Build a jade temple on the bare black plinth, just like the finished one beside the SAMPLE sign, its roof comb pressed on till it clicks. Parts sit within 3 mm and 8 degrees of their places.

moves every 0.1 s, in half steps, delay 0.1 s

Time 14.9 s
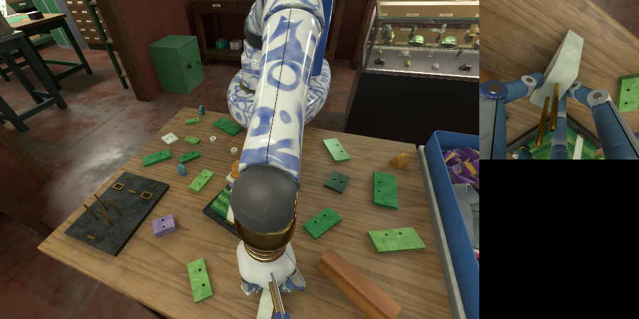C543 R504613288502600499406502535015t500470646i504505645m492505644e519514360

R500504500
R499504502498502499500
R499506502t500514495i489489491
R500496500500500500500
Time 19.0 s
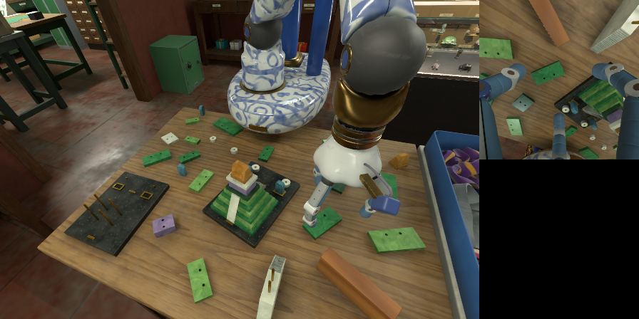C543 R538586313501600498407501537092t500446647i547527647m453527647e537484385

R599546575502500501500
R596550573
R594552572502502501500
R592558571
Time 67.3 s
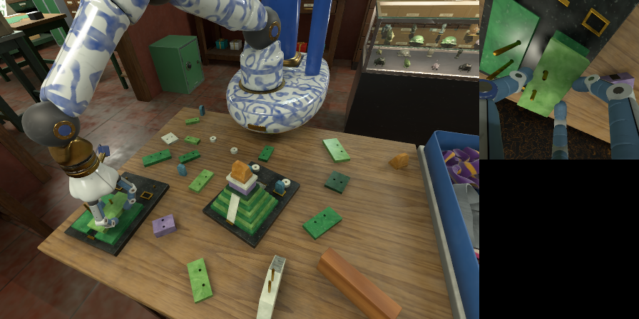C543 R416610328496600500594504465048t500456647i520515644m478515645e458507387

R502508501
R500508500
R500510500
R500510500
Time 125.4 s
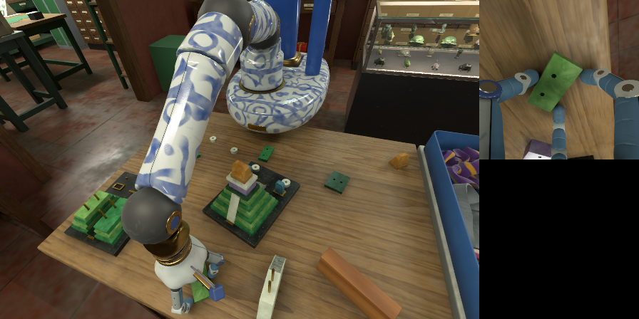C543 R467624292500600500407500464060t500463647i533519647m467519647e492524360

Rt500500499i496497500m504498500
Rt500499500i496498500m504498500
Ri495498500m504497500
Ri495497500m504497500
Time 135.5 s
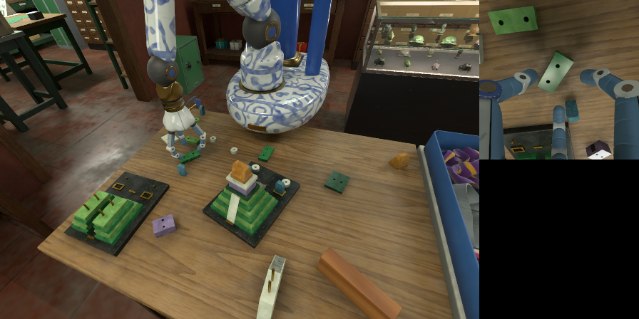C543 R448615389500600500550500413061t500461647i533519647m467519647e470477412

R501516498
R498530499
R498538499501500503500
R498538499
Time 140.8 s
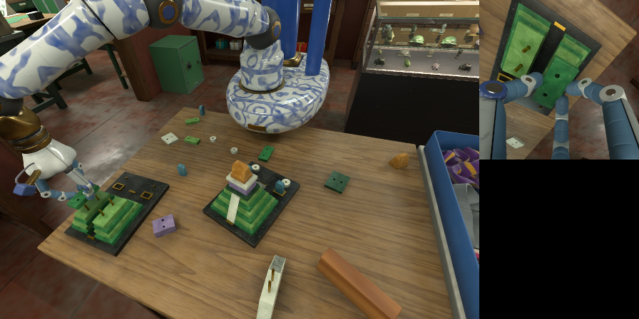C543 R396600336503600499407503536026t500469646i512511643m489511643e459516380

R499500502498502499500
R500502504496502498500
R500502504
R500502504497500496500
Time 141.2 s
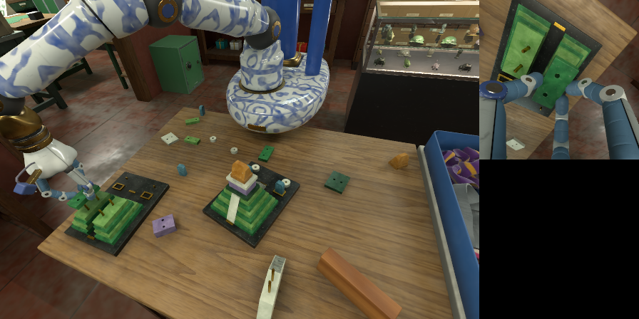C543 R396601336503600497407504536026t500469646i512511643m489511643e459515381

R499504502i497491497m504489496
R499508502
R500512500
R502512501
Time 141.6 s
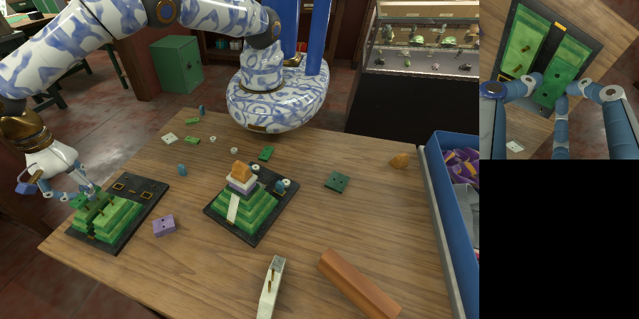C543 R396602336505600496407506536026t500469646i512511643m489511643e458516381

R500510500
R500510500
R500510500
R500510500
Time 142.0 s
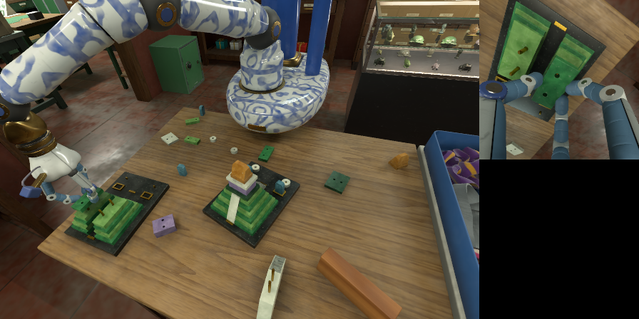C543 R396605336505600496407506536026t500469646i512511643m489511643e458517381

R500510500
R500510500
R500510500
R500510500i498491497m503489497
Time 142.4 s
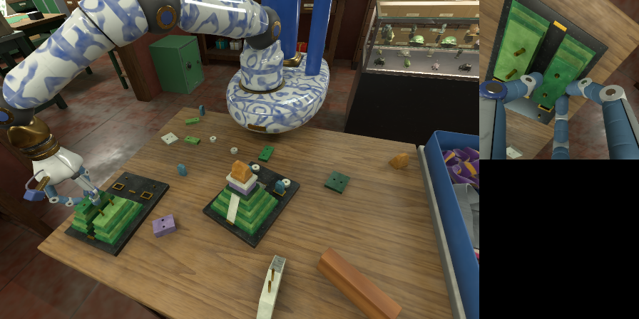C543 R396607336505600496407506536026t500469646i512511643m489511643e457518381

R500512500
R500510500
R500506500i495493496m506492495
hold
hold
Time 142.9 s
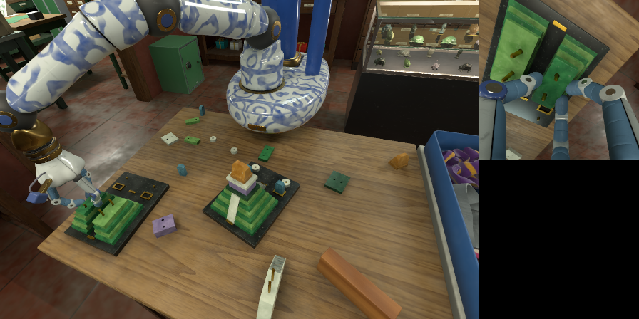C543 R396609336505600496407506536025t500469646i512511643m489511643e457519380

hold
R500500500
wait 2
Ri496493497m504491497
R500500500
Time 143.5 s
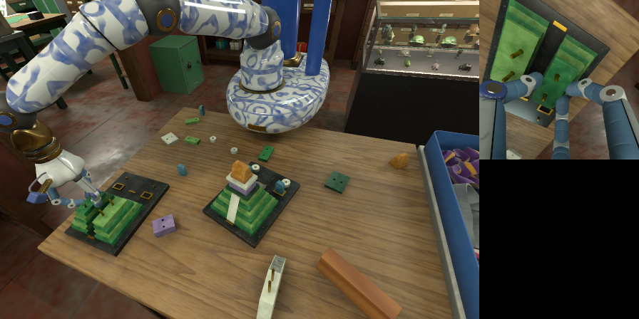C543 R396609336505600496407506536025t500469646i511511642m490511643e457519381

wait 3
Rt500511497i497495498m503494498
Rt500503499i499498499m501498499
Rt500499500i501500500m499500500
Rt500499500i501501500m499501500
Rt500498500i502501500m498501500
Rt500498500i503501500m497501500
Rt500494500i510504502m490504502
Ri514505503m484505503
Rt500498500i513504503m483505503
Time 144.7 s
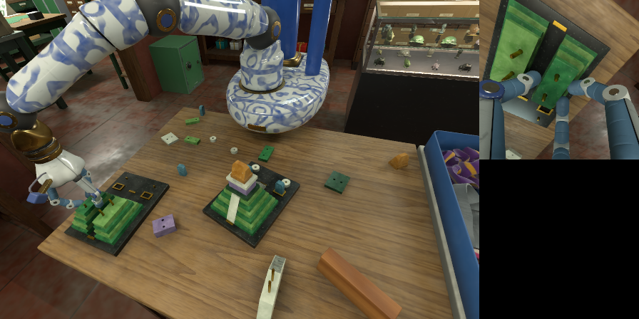C543 R396609336505600496407506536034t500465647i515513643m486513643e457519380

Rt500502500i509502502m483505503
R501498503t500503500i505501501m485504503
R503482504i503501501m486504503
R510464507t500503500i498498501m498500502
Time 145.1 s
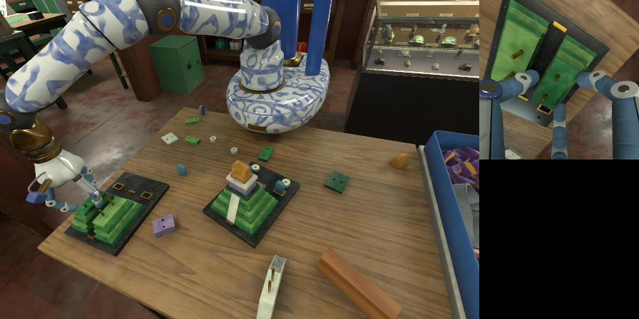C543 R396608336505600496407506536052t500464647i528517646m472517645e457519380

R533450523502498501500t500508500i493495500m510495500
R559452540t500512500i490494500m512495499
R582466555501496503500t500511500i495497500m512494499
R597486567503496504500t500505500i496497500m506497500
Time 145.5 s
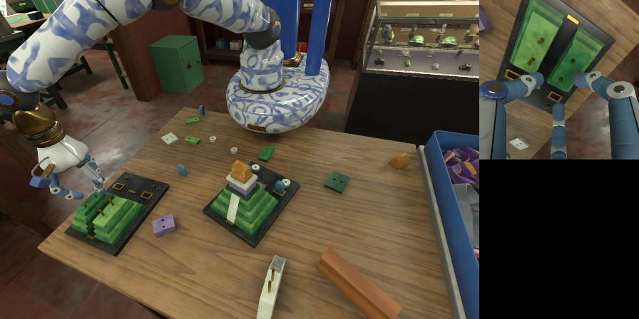C543 R402600341504600497407505535042t500472647i523514647m473515647e463506382

R603502572504496502500t500502500m505498500
R606514571504496502500t500503499i496497499m503499499
R604524570504494502500t500508497i491495496m508496496
R600530568506494501500t500501500i499500500m501499500
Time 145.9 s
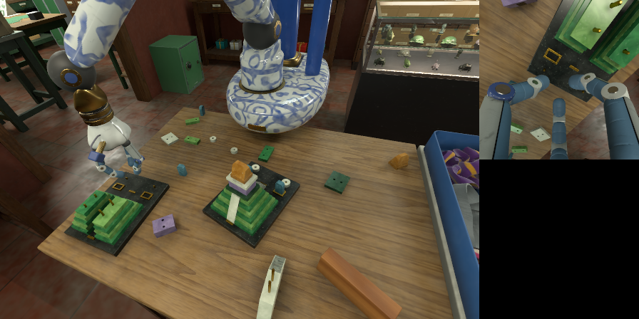C543 R423600355501600497406502533029t500478647i519511646m480512647e478487389

R591532564t500498501i502502501
R579532554504496500500
R558528541
R537522525502498501500t500499500
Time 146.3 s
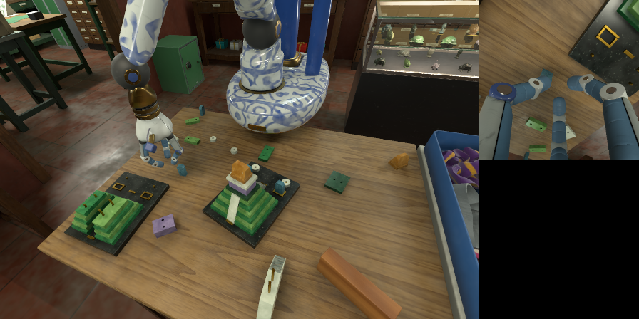C543 R442606368500600499404500529026t500479646i518511646m482511646e485480393

R518512513
hold
R500500500
hold
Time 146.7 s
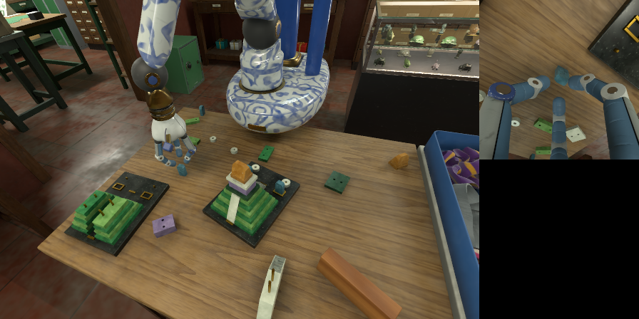C543 R447609371499600500404499529028t500478646i519511646m481511647e486479394

R500504500
R497518501
R497532501501498498500
R497538501
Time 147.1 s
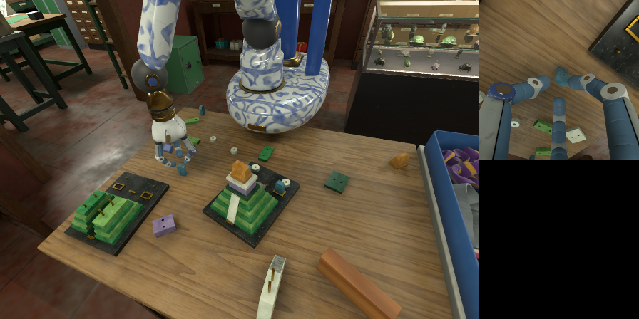C543 R447611371499600500404499529028t500478646i519511646m481511647e485480393

R500536500
R500526500
R500518500
R500508500
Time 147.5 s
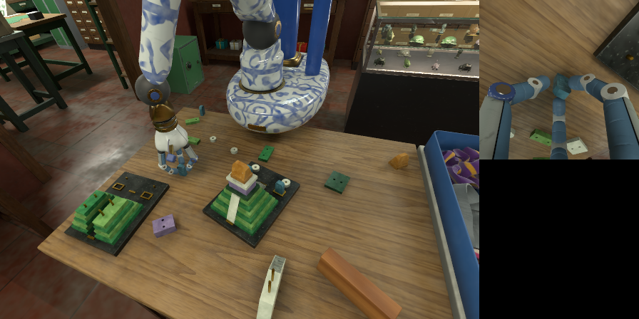C543 R447618371500600501404500528028t500478646i519511646m481511647e481484389

hold
hold
Rt500503500i498498500m503499500
Rt500505500i496497500m504498500
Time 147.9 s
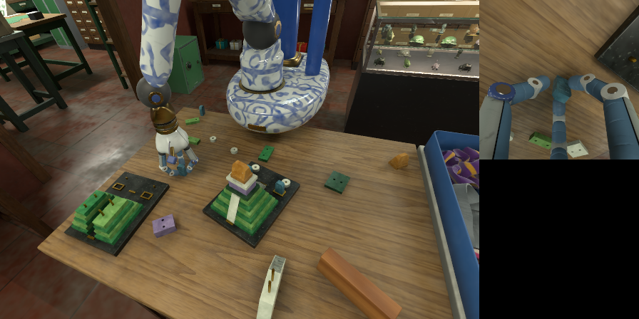C543 R447619371500600501404500528028t500478646i519511646m481511647e480485389

Rm504498500
Rt500505500i496498500m504497500
Rt500505500i496498500m504497500
Rt500505500i496498500m504497500
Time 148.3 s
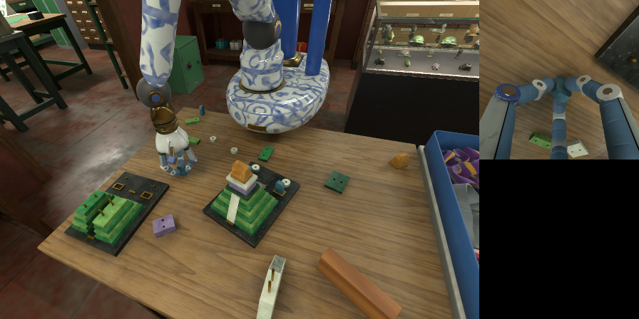C543 R447619371500600501404500528017t500484647i515508647m486508647e480485389

Rt500505500i496498500m505497500
Rt500501499i498499499m502499499
Rt500503498i494497497m506497497
Rt500504497i493496496m507497495
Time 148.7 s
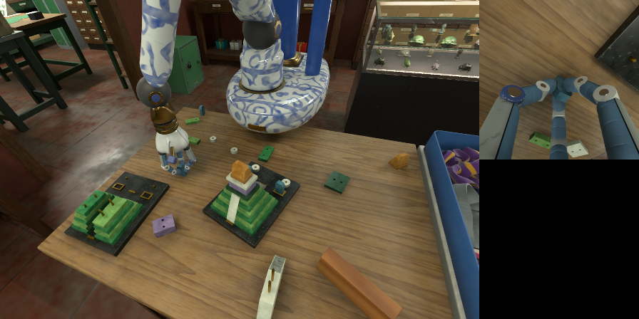C543 R447619371500600501404500528012t500487647i513507647m488507647e480485389

R500498500m507497496
R498486499i494497497
R493472492500502500500
R477464473
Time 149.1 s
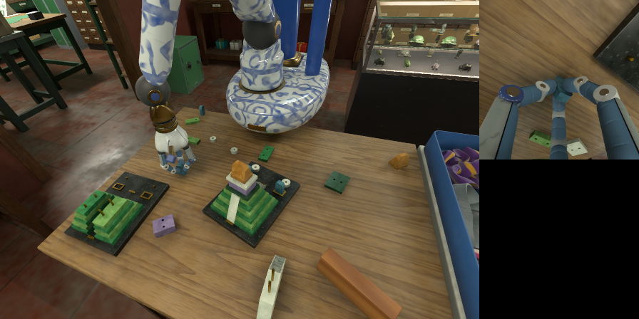C543 R446618371500600501404500528011t500488646i512507646m488506646e481484389

R460466454500504500500t500503499
R443474435500508500500
R434482426499508502500
R436492427497506501500
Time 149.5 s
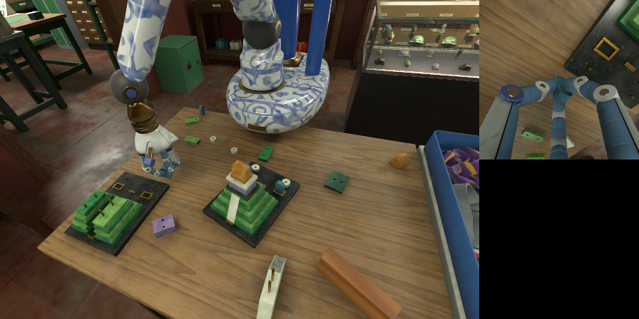C543 R437611360500600501405500532011t500488646i512507646m488506646e482485388

R444500437497506501500
R461508457
R475512473499504502500
R488508488
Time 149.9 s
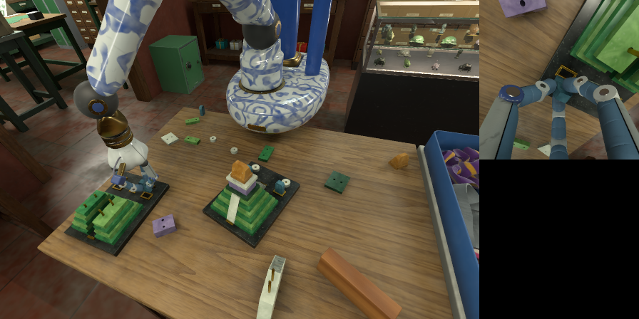C543 R427612349500600500406500535011t500488646i512507646m488506646e478494381

R495502496
hold
hold
hold
R499500502496500503500
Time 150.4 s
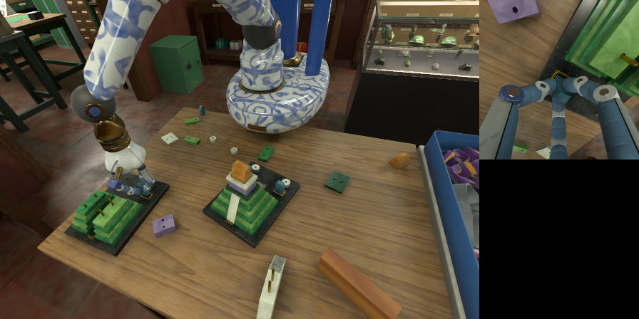C543 R426612348500600500407500536011t500488646i512507646m488506646e477495380

R500500504
R500500504495500502500
R499502502495500502500
R500504500
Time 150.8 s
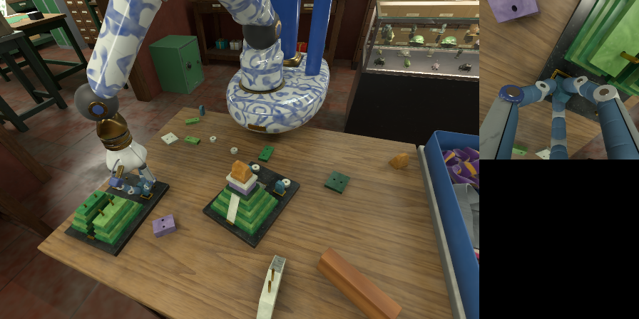C543 R426612348498600497407499536011t500488646i512507646m488506646e477494381

R502506501
R500508500
R500508500
R500508500
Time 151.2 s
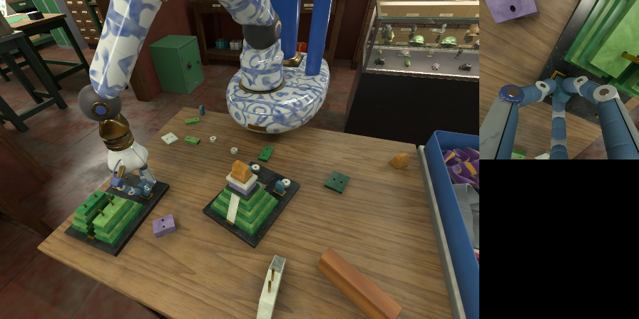C543 R426614348498600496407499536011t500488646i512507646m488506646e477494382

R500510500
R499510502
R499508502
Ri493498497m506499498
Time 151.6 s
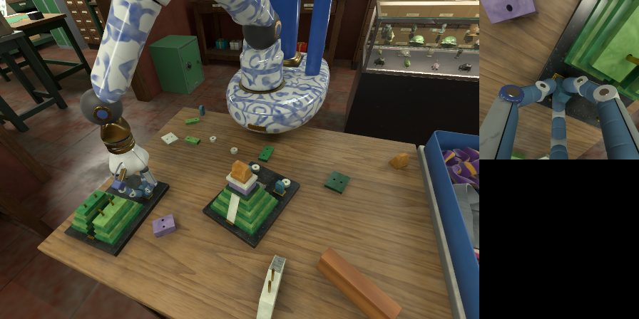C543 R426616348498600496407499536011t500488646i512506646m488506646e476496381

R500500500
hold
hold
hold
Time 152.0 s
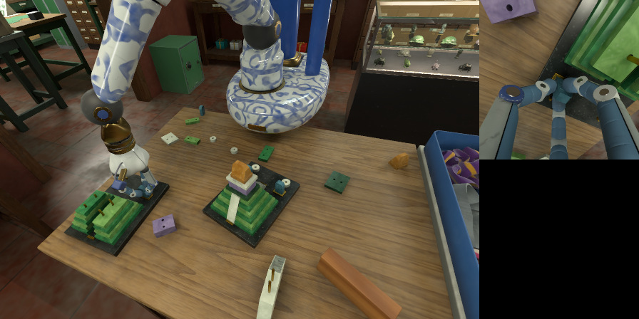C543 R426616348498600496407499536010t500488646i512506646m488506646e476496381

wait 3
Rt500501500i497499499m502499499
Rt500499500i501500500m499500500
Rt500499500i501501500m499501500
Rt500498500i501501500m499501500
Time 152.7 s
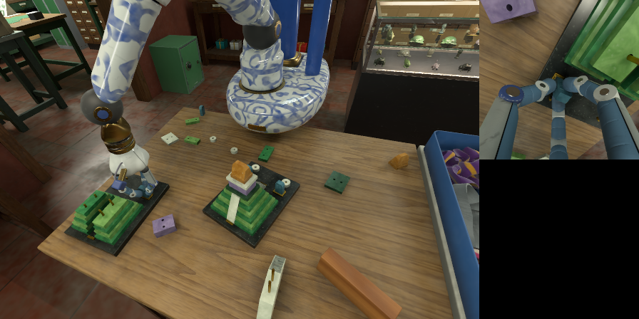C543 R426616348498600496407499536012t500487646i513506647m487506646e476496381

Rt500498500i502502500m498502500
Rt500496500i503502500m497502500
Rt500495500i504503500m496503500
Ri502502500
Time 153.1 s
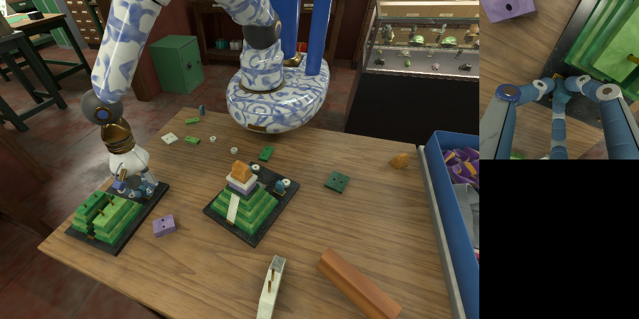C543 R426616348498600496407499536018t500483646i516508646m485508646e476496381

hold
hold
R500486500
R501466503t500498500i501501500m499501500
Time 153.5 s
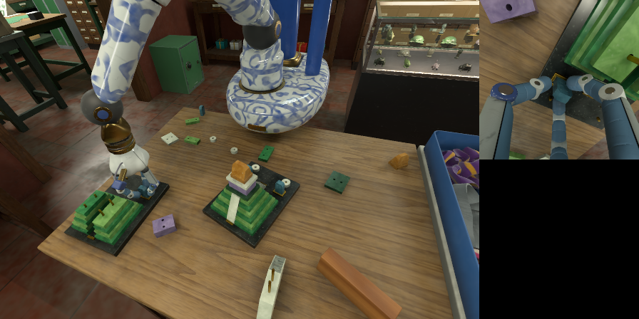C543 R426616348498600496407499536024t500480646i517510647m483510647e476496381

R515452514500504500500t500494500i505503500m495503500
R533446527500508500500
R556454545501512498500t500496500
R575466561504516497500i502501500
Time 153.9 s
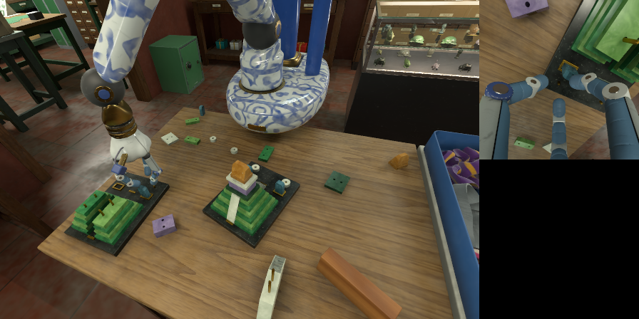C543 R430606352497600496408499540033t500475646i521512647m479512646e481489385

R586482570504518497500
R590496575504520497500
R590510575504520497500
R590520575506520496500
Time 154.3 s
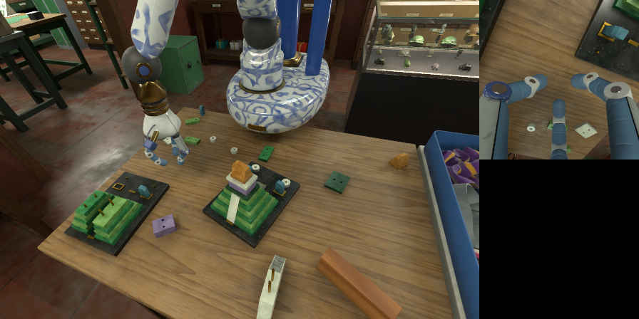C543 R448603367498600497414500551036t500474646i522513647m478513647e491477394

R579530567505518498500
R566540556504514497500
R545542540504510497500
R525538521
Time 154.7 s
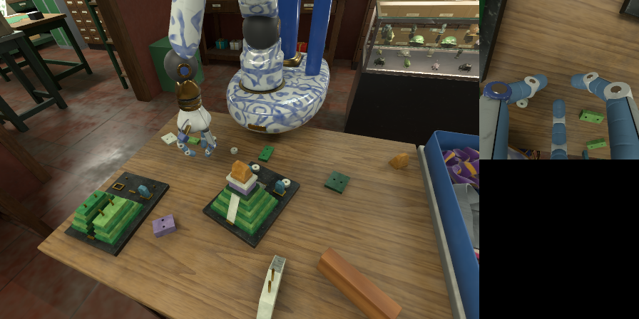C543 R464610380499600499421500561036t500474646i522513647m478513647e495474398

R512526508501502498500
hold
hold
hold
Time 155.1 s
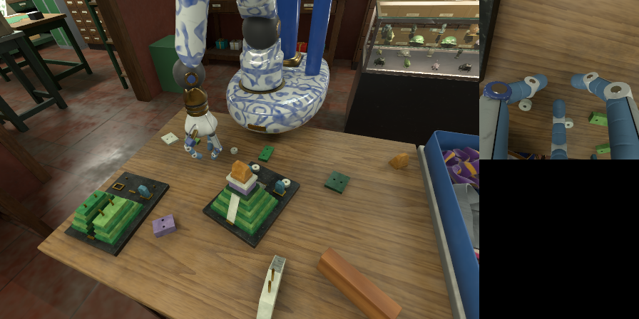C543 R466615382500600500422500562036t500474646i522513647m478513647e492476395

hold
B495498500
B484493500
B471488500
B460484501
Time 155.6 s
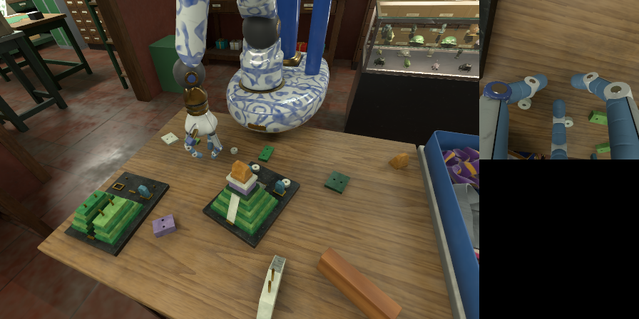C543 R466615384500600500422500562036t500474646i522513647m478513647e492476398

B454481501
B453481500
B458483500
B468487500
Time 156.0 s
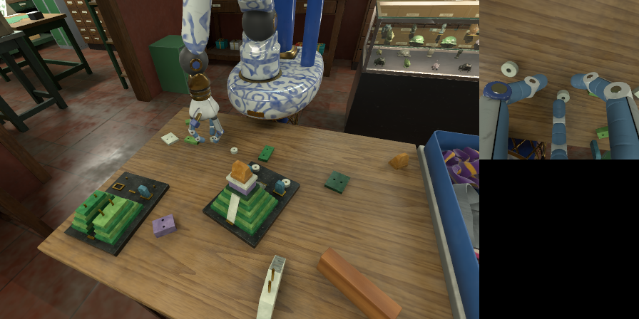C543 R466614404500600500422500562036t500474646i522513647m478513647e492476418

B481492500
hold
hold
hold
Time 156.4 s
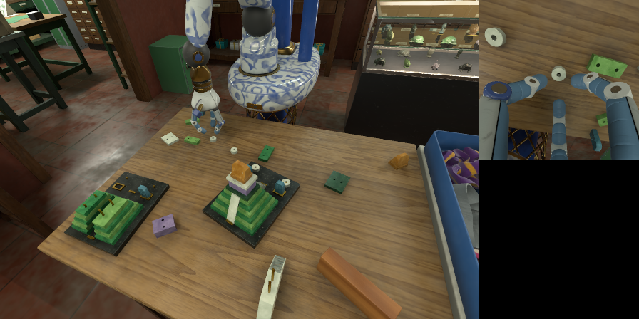C543 R466614414500600500422500562036t500474646i522513647m478513647e491476428

hold
hold
hold
R500516500
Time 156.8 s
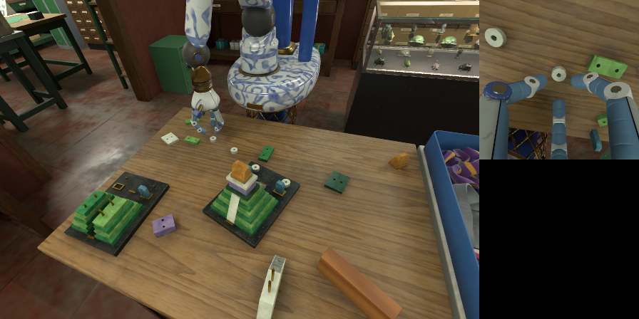C543 R466614414500600500422500562036t500474646i522513647m478513647e491476428

R500532500
R499538497
R499536497
R500528500
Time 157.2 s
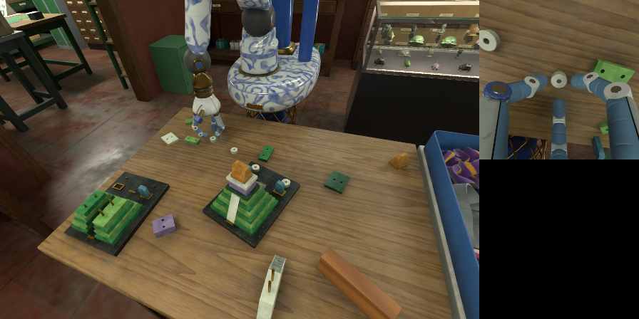C543 R466620413500600500422500562036t500474646i522513647m478513647e487479424

R501520503t500502500i498499500m502499500
Rt500505500i496498500m504498500
R500502500m504498500
Rt500504500i496497500m504498500
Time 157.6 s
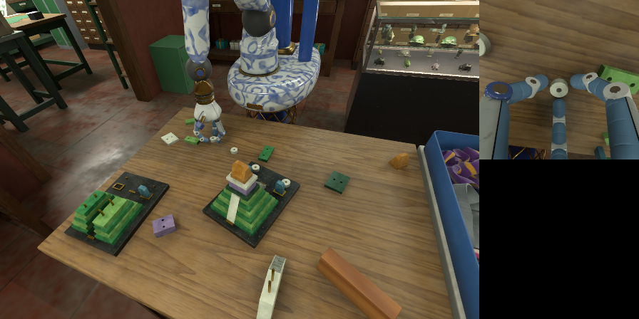C543 R466624413500600500422500562032t500476646i521512647m479512647e482483423

R500500500t500504500i496497500m504497500
Rt500504500i496497500m504497500
Rt500504500i495498500m504497500
Rt500501500i499500500m501499500
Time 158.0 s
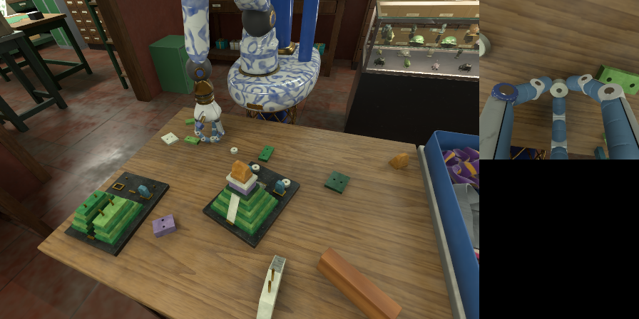C543 R466624413500600500422500562022t500481647i516509647m483509647e482483423

Rt500503498i495497497m505497497
Rt500507497i491495495m510495495
R500498500t500509496i489494494m512494494
R496486494m511494494
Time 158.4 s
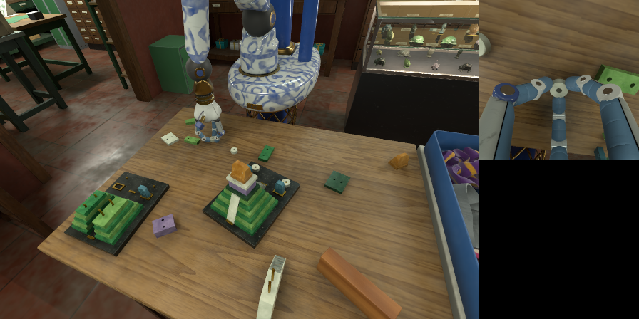C543 R466624413500600500422500562019t500482646i515508646m485509647e482483423

R492472485
R474468461500504500500
R456470434500508500500m510494495
R441476411500510500500
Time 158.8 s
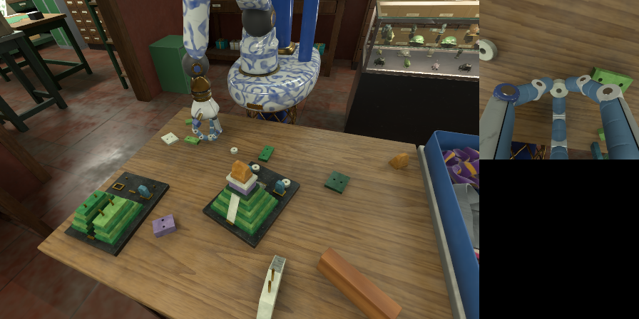C543 R463620410500600500422500563019t500483646i515508646m485508646e487481422

R432480398500512500500
R427486394499512502500
R426490391499512502500
R430494393499512502500
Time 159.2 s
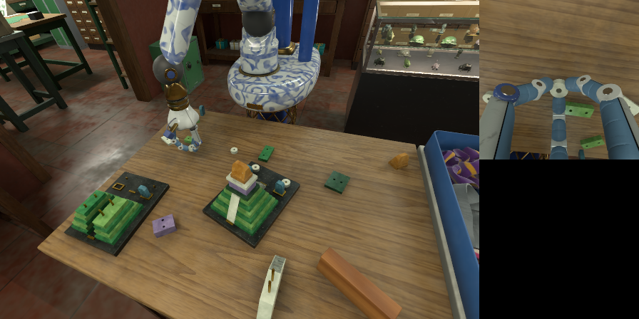C543 R449615389500600500428500569019t500483646i515508646m485508646e491487413

R429496394499512502500
R433500401497510501500
R438504408497510501500
R453508431497508501500
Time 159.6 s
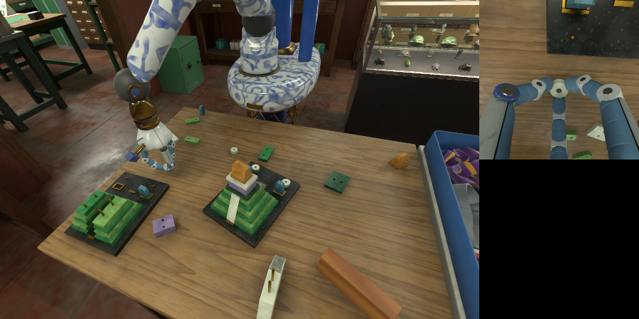C543 R435614367500600501434499575019t500483646i515508646m485508646e487501403

R469510454497506501500
R484506477
hold
hold
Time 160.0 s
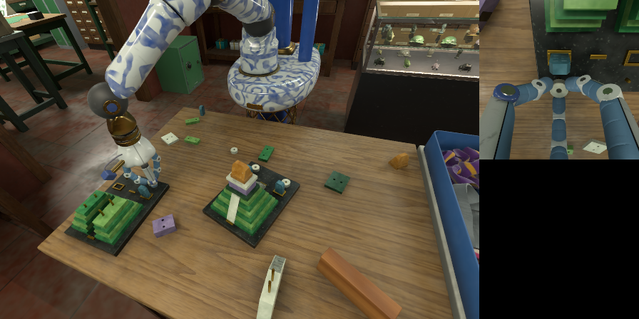C543 R428616356500600501437500578019t500483646i515508646m485508646e482511399

hold
hold
hold
R499502502497500501500i491493495
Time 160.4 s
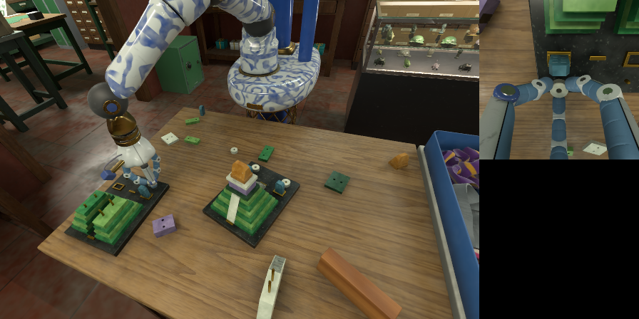C543 R428616356500600500437500578019t500483646i515508646m485508646e482511400

R501504503496500503500
R501506503
R500506500
R500508500
